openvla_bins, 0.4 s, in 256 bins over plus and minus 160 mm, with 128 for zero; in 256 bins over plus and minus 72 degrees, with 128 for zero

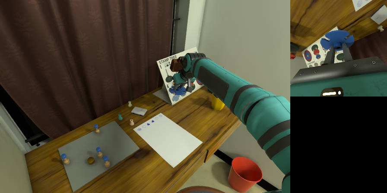R 187 -54 868, -12 42 90, -96 18 -22, 25. Camera 617, -4 -83 -56

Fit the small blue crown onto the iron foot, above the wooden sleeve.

192 91 151 128 128 128 1
